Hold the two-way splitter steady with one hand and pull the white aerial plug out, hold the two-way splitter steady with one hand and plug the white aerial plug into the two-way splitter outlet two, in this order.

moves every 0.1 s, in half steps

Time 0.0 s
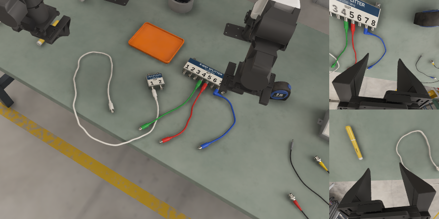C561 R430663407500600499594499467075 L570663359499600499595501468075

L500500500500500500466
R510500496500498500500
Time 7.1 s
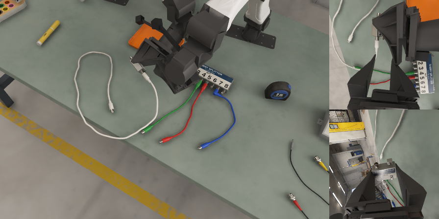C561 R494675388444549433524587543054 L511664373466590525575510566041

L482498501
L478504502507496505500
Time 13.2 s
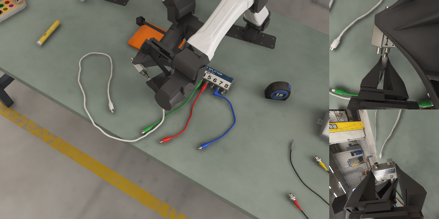C561 R495676388445549433526587542054 L503684375458583537570503572011

L491492508498502502500
L491492506498502502500
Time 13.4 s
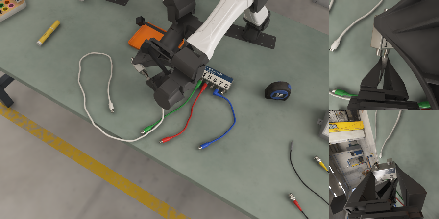C561 R495676388445549433526587543054 L502684375458583537570504571011

L491492506498502502500
hold
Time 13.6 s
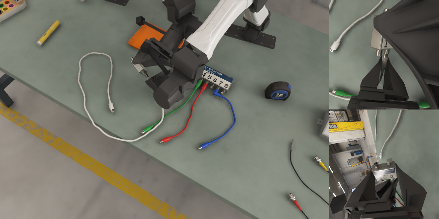C561 R495676388445549433525587543054 L502684375458583537570504571011

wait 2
L494492503
L495492505
L497492507
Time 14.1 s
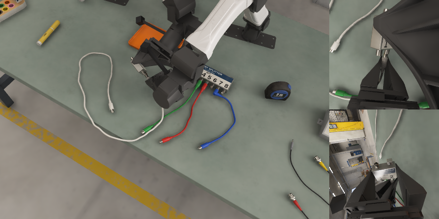C561 R495676388445549433525587543054 L502684375459583537571504571011

L497494509500502502500
L498494511502500502500
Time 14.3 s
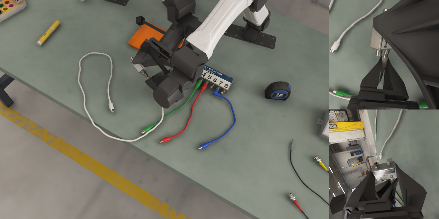C561 R495676388445549433525587543054 L502684376458583536571504571011

L500494510
L500492510
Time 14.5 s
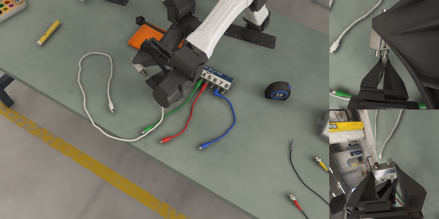C561 R495676388445550433525587543054 L502685376459583537571504571011

hold
hold
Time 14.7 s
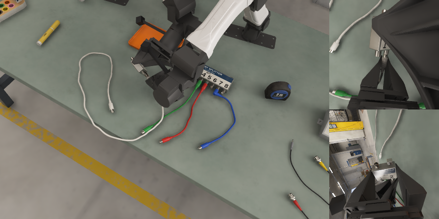C561 R495676388445550433525587543054 L502685376458583536571504571011

R514504489492500491500 L492486515507502507500
R526508484489500482500 L486478525512502512500
R540510473483498472500 L477466534519502517500
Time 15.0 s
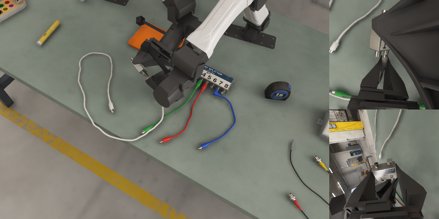C561 R495676388445550433525586543054 L502685376458583537571504571011

R555512463478498463500 L468452542524502522500
R565512453472496456500 L461440547527502528500
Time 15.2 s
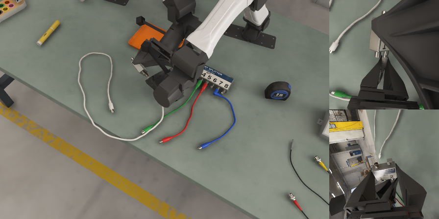C561 R496676388446550433526586543054 L502685377458583537571504570011

R576514447469496450500 L456432552532502531500
R582514444469496446500 L452426555534502533500
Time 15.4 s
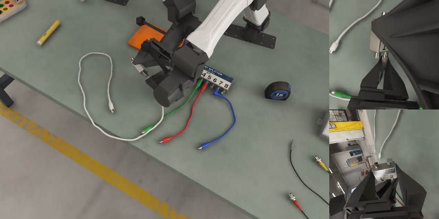C561 R496676387446550432526587543054 L502684377458583538571504570011

R588516441469496444500 L450424555534502535500
R588514441 L451424557
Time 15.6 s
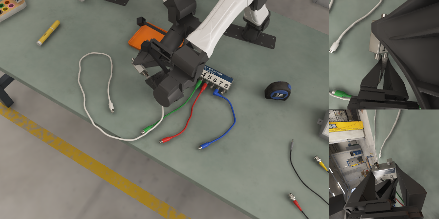C561 R496676387446550432526587542054 L502684378458582538571504570011

R588516443 L451424557
R584516446469496444500
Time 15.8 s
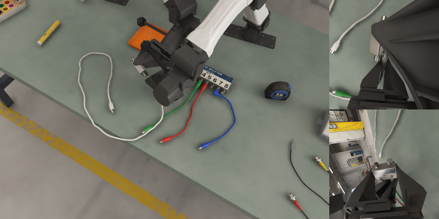C561 R497676386445549432526587542054 L501684378458582538571504570011

hold
hold
R571516454473496450500 L459438545531504527500
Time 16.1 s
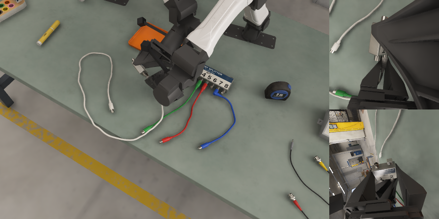C561 R497676386445549432526587542054 L501684378458582537571505570011

R559516462477496459500 L465448536526502524500
R546516470482498466500 L474460529521502519500
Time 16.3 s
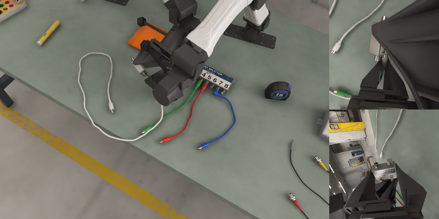C561 R496675386445548432525587542054 L501684377458583537571505570011

R535516478490498473500 L483474521516500514500
R516512489496498487500 L494490511509500507500
R496506503502500498500 L504504501502498500500
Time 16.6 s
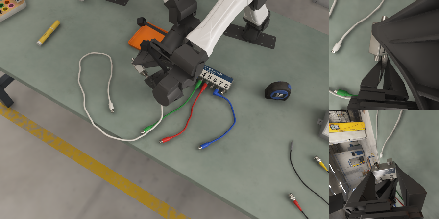C561 R496675387444548433525587542054 L501684377458583536571505571011

R486500511507500505500 L511516494497498494500
R477496518510500513500 L516522487494498491500
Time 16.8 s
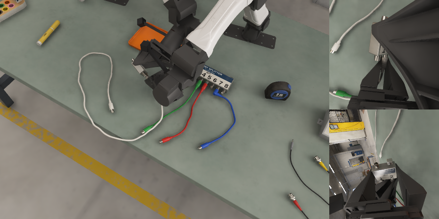C561 R495676387444549433526587542054 L502685376458583536570505571011

R477490518511500514500 L514520488
R480490515 L510516488
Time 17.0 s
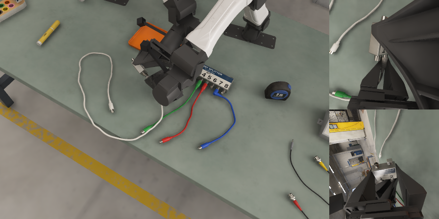C561 R495676388444549433525587543054 L502685376458583536570505571011

R493494505505498507500 L505506495497500496500
R504496499500498500500 L498498500502502500500
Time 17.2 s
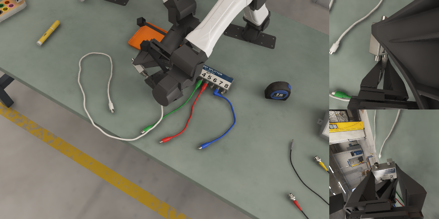C561 R495676388444549433525587543054 L502685376458583536570505571011

R506498499500498498500 L496496503
R506498499
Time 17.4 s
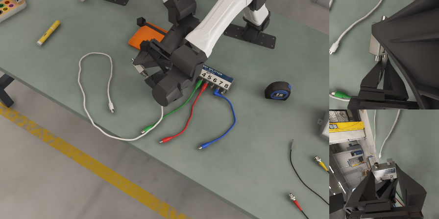C561 R495676387444549433525587542054 L502685376459583537570504571011

hold
L498498500500500502500
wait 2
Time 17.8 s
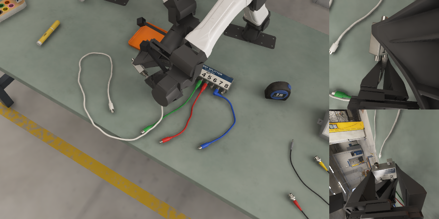C561 R495676387445549433526587542054 L502685376459583537570504571011

L498498498500500502521
hold
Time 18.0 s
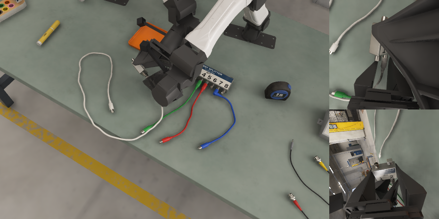C561 R495676387445549433526587543054 L502685376459583537570504571032

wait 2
L500496498
L505486493
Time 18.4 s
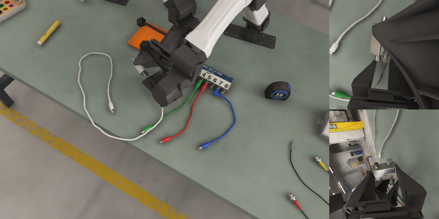C561 R496677387445550433526587543054 L502685376459583536570504571032

L516470485
L538450473
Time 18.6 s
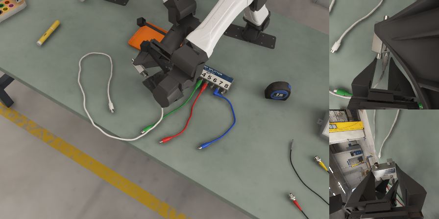C561 R496677387445550433526587543054 L503683374458583536570505571032

L563432465
R504498497503502493500 L587430463498500502500
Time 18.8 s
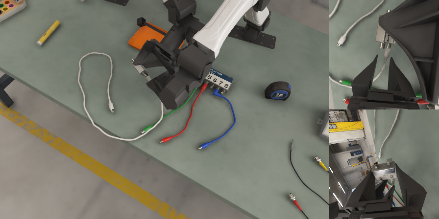C561 R495677387445550433526587543054 L507679370457584534569506572032

R506500497505506483500 L609436470498500502500
R515506495511514466500 L618446476496500503500
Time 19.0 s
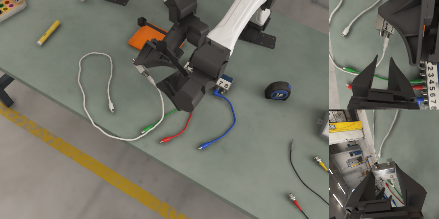C561 R496676386446552433529585543054 L514674367456584532567507574032

R520514499516522451500 L622456476494500503500
R527522502522526440500 L621460472492500503500
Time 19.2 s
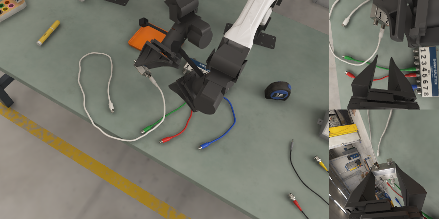C561 R498675384450559436541581542054 L523671364454584530566509575032

R530528507527530433500 L620460468492500503500
R531530513531530430500 L616464469490502502500
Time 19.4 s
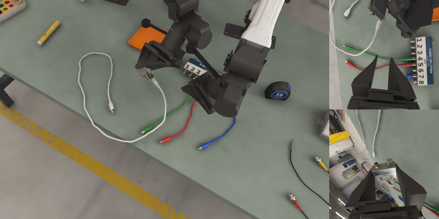C561 R500676383456569442556571543054 L532668361453584528564511576032

R533532515533530428500 L607468474492502501500
R533530517532530426500 L586476484
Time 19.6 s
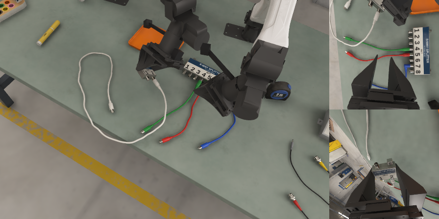C561 R501677383465578449569558542054 L540666358452584525563513577032

R537530516532530426500 L563484492496504501500
R541526514532528424500 L538490500
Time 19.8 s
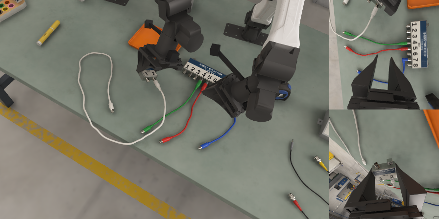C561 R503679383475586456581543540054 L544665357452584525563514577032

R542524511530528424500
R544524511528526426500
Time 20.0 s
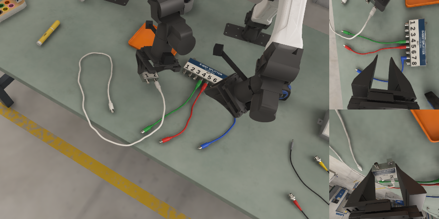C561 R504680382488592463589527536054 L546665357452584525563514576032

R546526509525524433500
R545536505518518448500 L504496501
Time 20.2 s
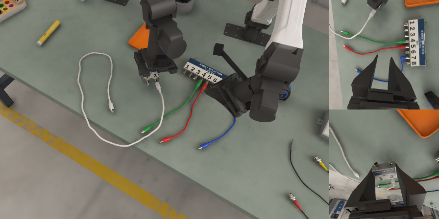C561 R506682383499595469594511532054 L546665357452584525563514576032

R542548499510512464500
R536550496
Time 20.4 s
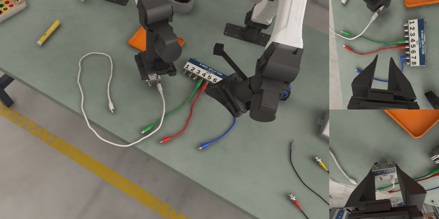C561 R508686384506596472595503530054 L546665357452584525563514576032

R527542491
R520526489496502490500
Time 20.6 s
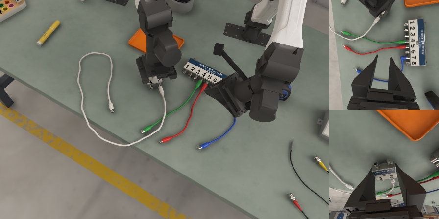C561 R509689384508596473596500529054 L546665357452584525564514576032

L502496502498502498500
hold
